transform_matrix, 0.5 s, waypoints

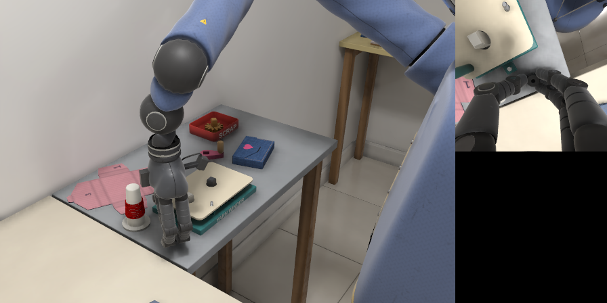R 523 244 28, 0 -1 -100, -85 52 -1, 14, tips 0 -18 176, 15 18 178, -15 19 177. Camera -22 822 653, 50 -71 -49, -82 -58 1
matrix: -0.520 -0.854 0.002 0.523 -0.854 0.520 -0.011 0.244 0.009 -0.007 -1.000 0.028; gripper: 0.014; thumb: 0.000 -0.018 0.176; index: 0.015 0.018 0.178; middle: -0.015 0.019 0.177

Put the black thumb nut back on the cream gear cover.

matrix: 0.028 -1.000 0.003 0.518 -1.000 -0.028 -0.008 0.227 0.008 -0.003 -1.000 0.068; gripper: 0.000; thumb: 0.000 -0.005 0.171; index: 0.015 0.008 0.174; middle: -0.015 0.010 0.174
